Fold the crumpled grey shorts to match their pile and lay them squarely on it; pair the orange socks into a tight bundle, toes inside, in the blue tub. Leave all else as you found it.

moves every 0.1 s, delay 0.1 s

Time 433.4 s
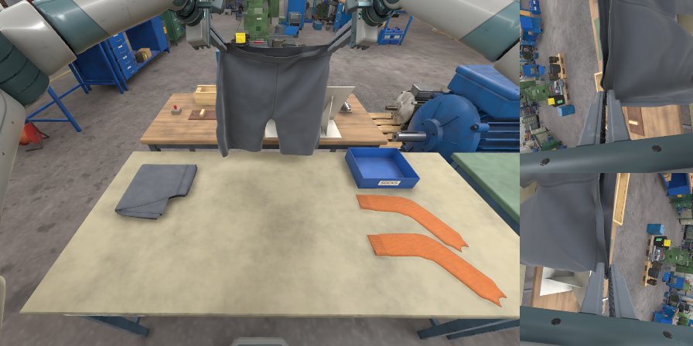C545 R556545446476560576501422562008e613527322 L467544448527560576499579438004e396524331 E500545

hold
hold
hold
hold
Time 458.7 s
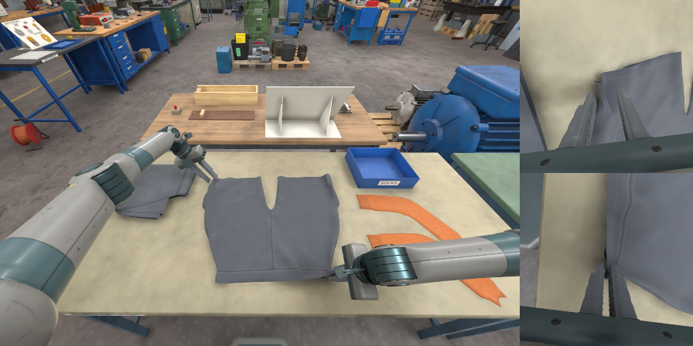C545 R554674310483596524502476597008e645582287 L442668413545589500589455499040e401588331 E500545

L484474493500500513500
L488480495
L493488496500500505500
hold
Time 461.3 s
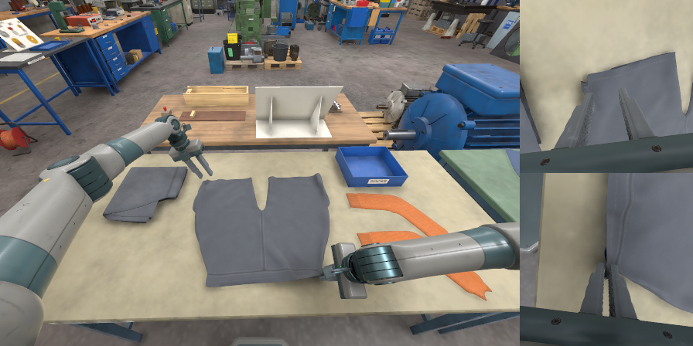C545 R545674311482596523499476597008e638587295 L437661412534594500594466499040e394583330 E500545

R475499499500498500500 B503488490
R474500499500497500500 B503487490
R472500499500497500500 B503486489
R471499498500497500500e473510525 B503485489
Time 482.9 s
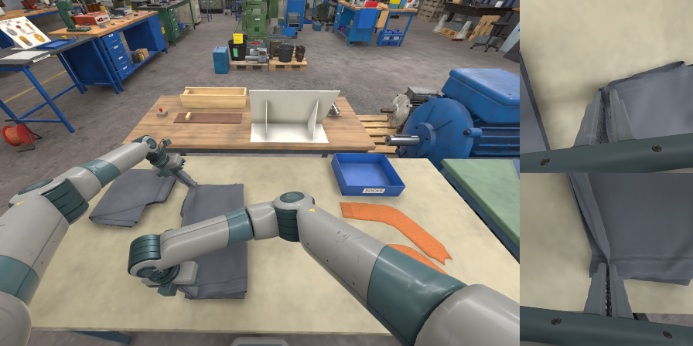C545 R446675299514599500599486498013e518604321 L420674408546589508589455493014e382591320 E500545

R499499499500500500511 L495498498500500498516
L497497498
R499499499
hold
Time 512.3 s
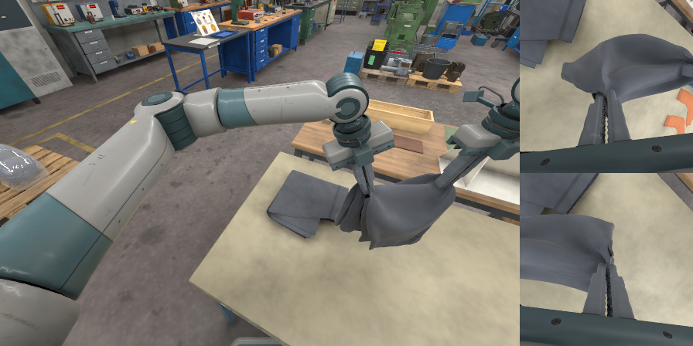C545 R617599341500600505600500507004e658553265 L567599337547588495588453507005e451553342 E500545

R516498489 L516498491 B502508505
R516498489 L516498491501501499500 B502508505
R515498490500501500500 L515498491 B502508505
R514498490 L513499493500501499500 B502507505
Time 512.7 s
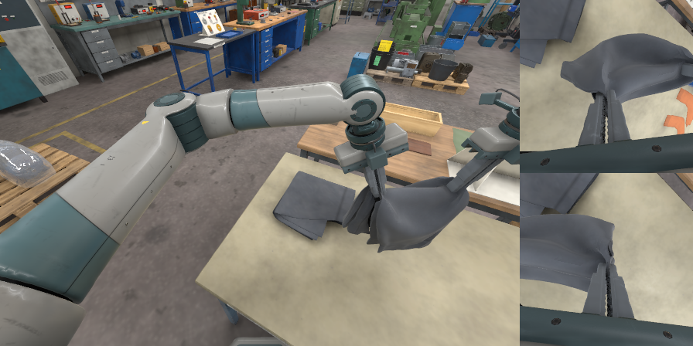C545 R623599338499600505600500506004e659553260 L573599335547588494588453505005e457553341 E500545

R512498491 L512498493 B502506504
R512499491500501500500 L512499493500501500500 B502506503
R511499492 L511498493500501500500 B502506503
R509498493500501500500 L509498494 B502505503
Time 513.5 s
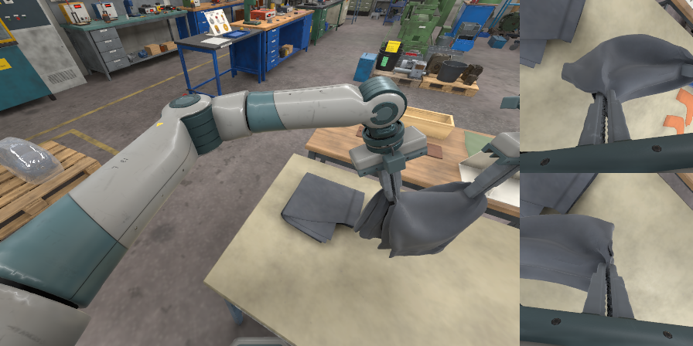C545 R630599333500600505600500504004e661552253 L580599332547588493588453504005e464553340 E500545

R504498496 L504498496
R503498497 B500501501
R503498497 L502499498500501500500 B500502501
R501498497
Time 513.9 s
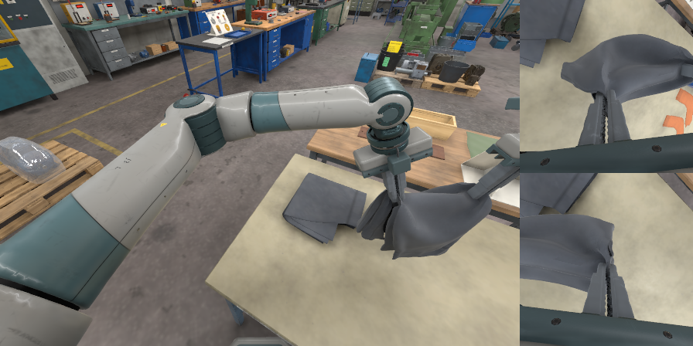C545 R631600333500600505600500504004e661552252 L581599331547588493588453503005e465553339 E500545

L499498498
hold
hold
hold
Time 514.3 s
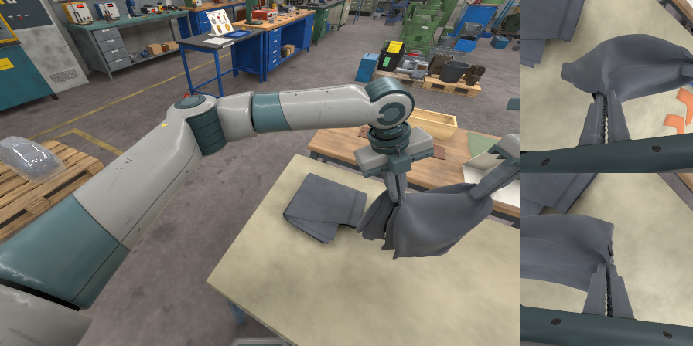C545 R632599332500600505600500504004e661552251 L582599331547588492588453503005e466553339 E500545

hold
hold
hold
hold
hold
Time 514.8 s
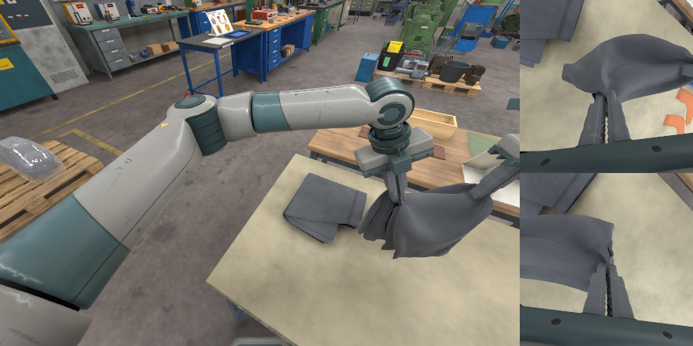C545 R632599332500600505600500504004e661552251 L582599331547588492588453503005e466553339 E500545

hold
hold
hold
hold
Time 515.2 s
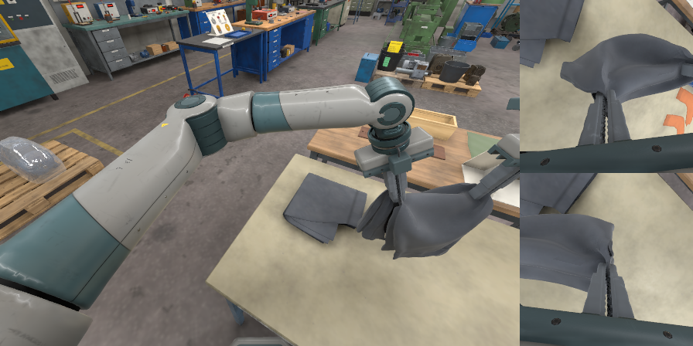C545 R632599332500600505600500504004e661552251 L582599331547588492588453503005e466553339 E500545

hold
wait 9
R501499511498494498500 L502499500498495500500
R503499524496489497500 L505499502496491499500
R503499535494484496500 L507499503494487499500
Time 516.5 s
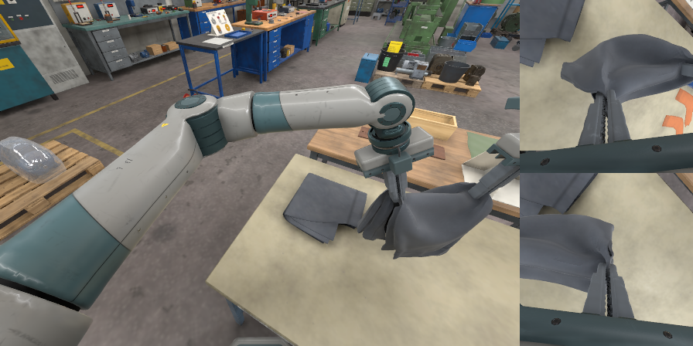C545 R632599335500600503600499509004e660552256 L583599331547588493588453507005e466553339 E500545

R503499538493483495500 L508500505493486499500
R501499538493482494500 L508500504493485499500
R500499535493482494500 L508499503493485498500
R499499533494482494500 L508499502493485498500
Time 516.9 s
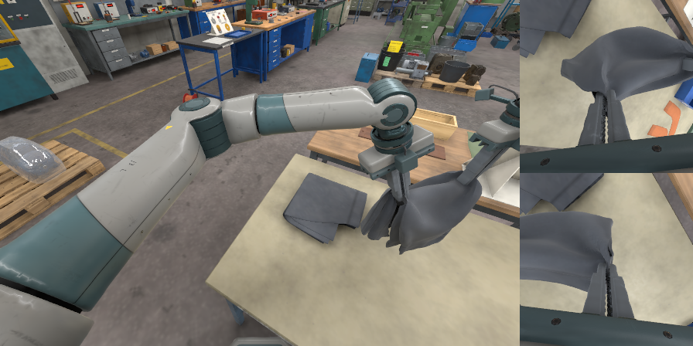C545 R633600349506600495595496530004e655554272 L586600333549587494584454527005e468554338 E500545

R498499531494482494500e481497545 L508499503493485498500
R496499530494482494500e481492542 L508500503493485499500
R495499529494482494500 L508500503493485499500
R493499528494482493500e480485536 L509500502493486498500e505503498
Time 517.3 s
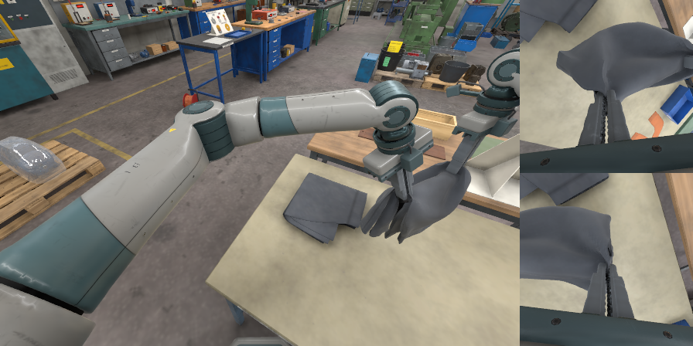C545 R633600358512599490588494547004e650553286 L589600334551586495579455542005e470555338 E500545

R492499526495483492500e480483533 L509499502493486496500
R491498525495483491500e479481532 L509499501492487496500
R491499524496483491500e479481530 L508500501492486495500
R490500524496483491500e478483530 L509500501492487495500
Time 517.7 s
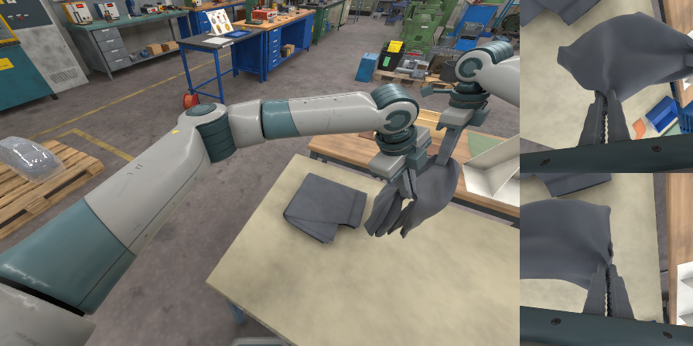C545 R630601366523596487577490563004e644547296 L592600335555583496570457558005e470557337 E500545

R489500523496483491500e478484528 L509501501493486495500
R487500523496484492500e477483527 L509500501493486495500
R486500522496484492500e476482526 L508501501492487496500
R485500520496484491500e475483526 L508501501492487495500
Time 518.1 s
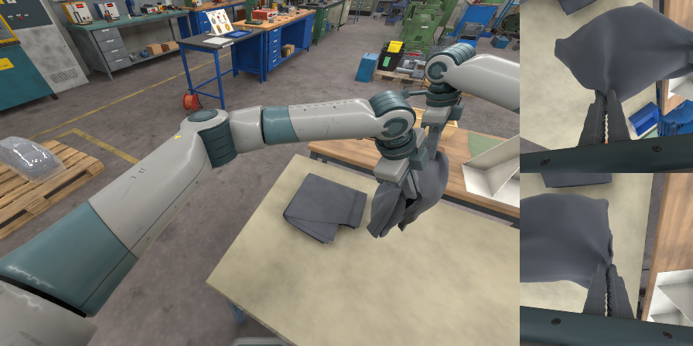C545 R627602374534593487563487576004e637542304 L595601336560580498558459571005e471560337 E500545

R484499518496484491500e476487524 L508501501493487495500
R488499512497488494500e483493517 L506500500495490497500
hold
L501499498499498499500
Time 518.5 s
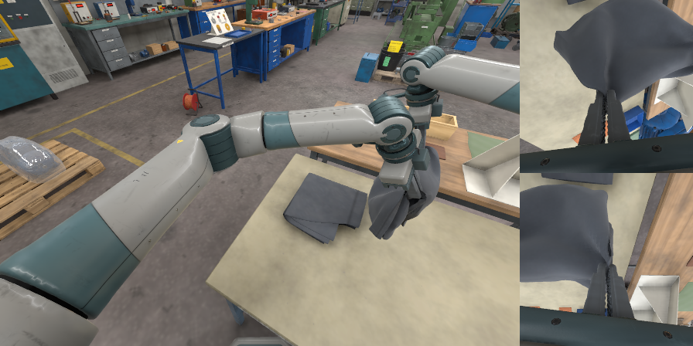C545 R624602379542590489551486585004e632538309 L598602336563578499547463580005e472562336 E500545

L499499498
hold
R498498499
L498498499
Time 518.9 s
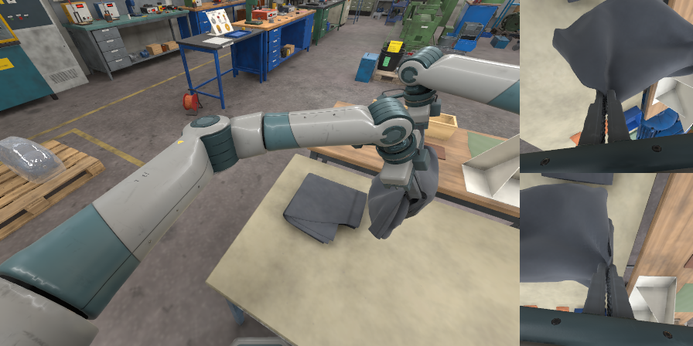C545 R623602379542590489550486585004e631538309 L598602336563578500547462580005e471562337 E500545

hold
R498498499
R497498500 L497498498
R496498500
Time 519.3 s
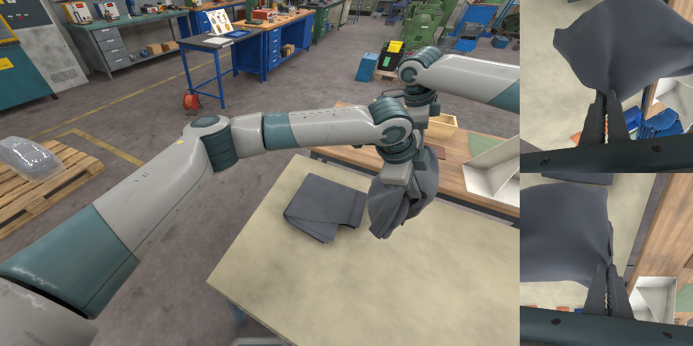C545 R623602380542590489550487585004e631538310 L598602336563578500547462580005e471562337 E500545

L496498499
hold
hold
hold
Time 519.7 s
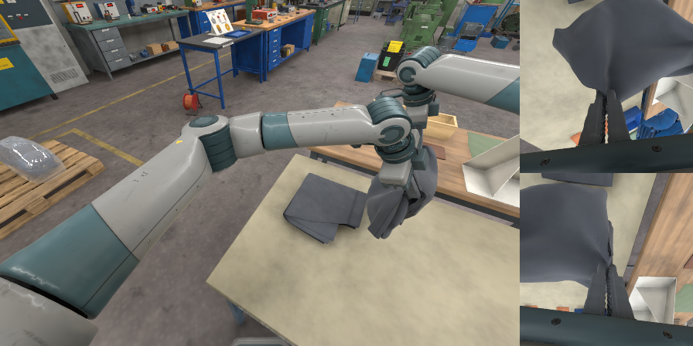C545 R623602380542590489550487585004e631538310 L597602336563578500547462580005e470562337 E500545

L499499498
E498500
E481501
E452502
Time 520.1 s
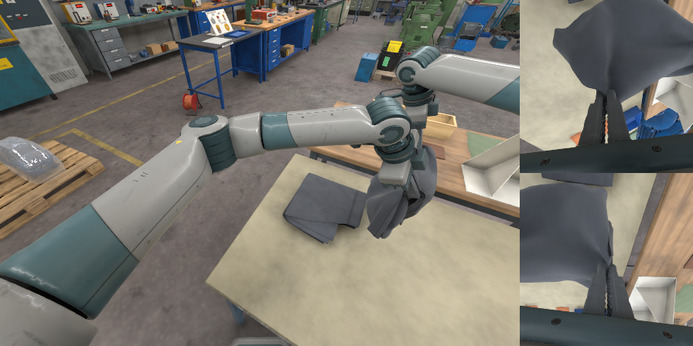C545 R616602385543590491547487587004e628538315 L593602340563578502544462582005e466562336 E498545

E422503
E405504
E410504
E435503
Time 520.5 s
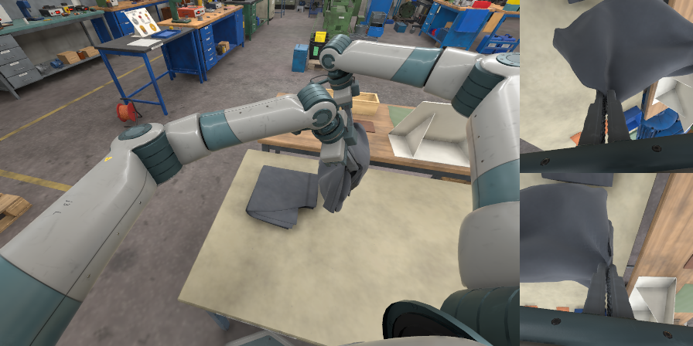C546 R552602419543590507511487598004e588538358 L546602369558578525510462592005e430562318 E476546

hold
hold
hold
hold
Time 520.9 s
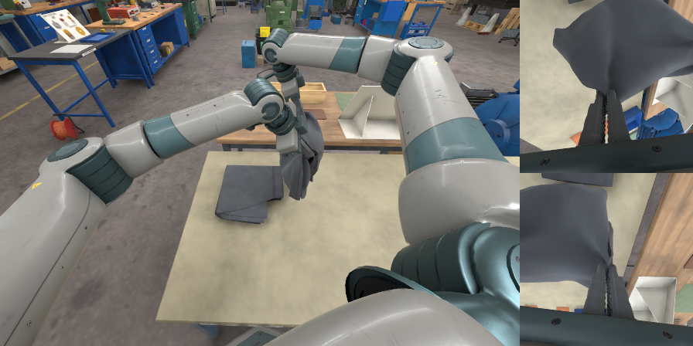C546 R537602423542590511503487599004e577538365 L535602372555578530503462593005e424562312 E471546

hold
hold
R501508498 L500509498500500499500
R502519498 L501519498500501498500
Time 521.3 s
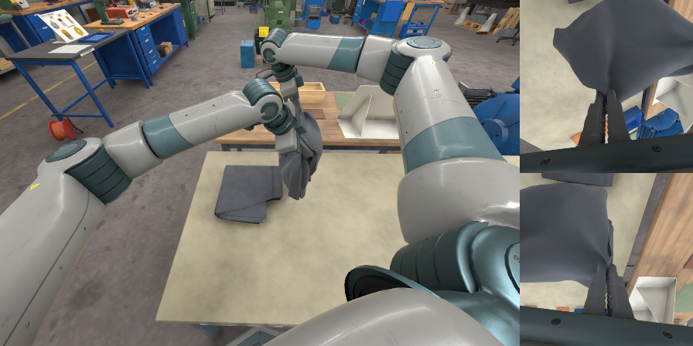C546 R536602423542590511503486599004e577538365 L535602372556578530503462593005e423562312 E471546

R502527498 L502527498500501497500
R500528498 L500529499500501497500
R492526499 L492527499
R482524499 L482524498
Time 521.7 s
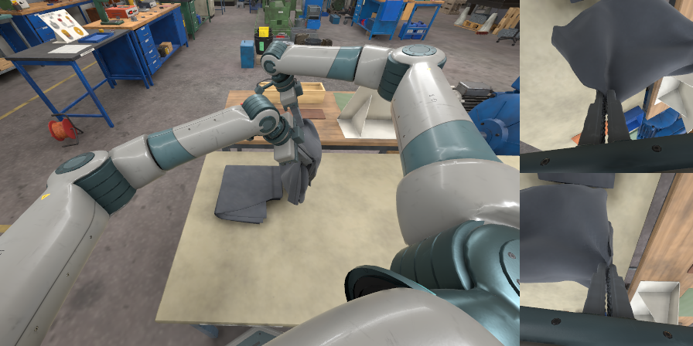C546 R536611423542590511503487599004e577542366 L535611372558576529503463593005e422570311 E471546

R470522499 L470522498
R460522499e463510509 L460522499
R455523499501500500500 L455524499
R453525499502499501500 L454526499500500501500e467514487
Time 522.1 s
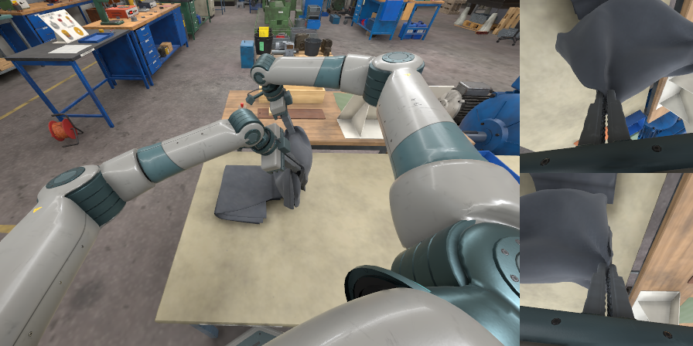C546 R526619423543590511503487599004e567546369 L524619373558576529503462593005e413576307 E471546

R453527499 L454528499
R454528499502499502500 L454529499500500502500
R455528500502500502500 L454529499
R455528500502500502500 L455528499499499502500
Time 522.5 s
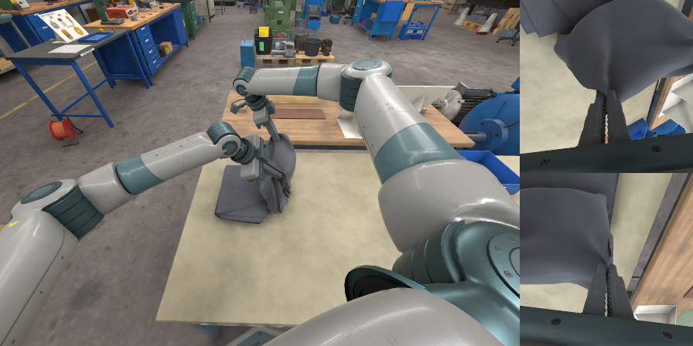C546 R509630424541590512504485599004e554551371 L508630373557577529503462593005e403581303 E471546

R456527499502499502500 L456528499499499502500
R457526499502499502500 L457526499499499502500
R459526499502499502500e458517498 L459526499499499502500e479510486
R461524499502499502500 L461524499499499502500
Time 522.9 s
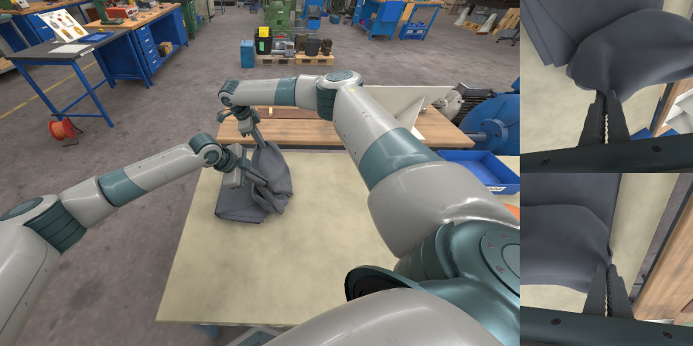C546 R498637424540591514503484599004e542557371 L496638373555578529503464593005e395585297 E471546

R472517499 L472517499
hold
hold
L499500498500500501500
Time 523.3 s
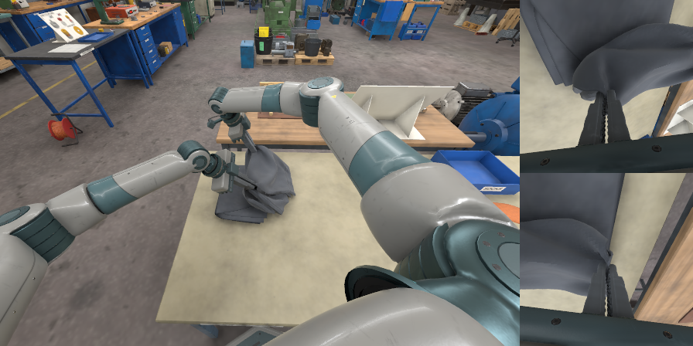C546 R491642424539591515503483598004e536559370 L490642374554579529503464593005e392586295 E471546

hold
hold
hold
R485508499501500501500 L485508499
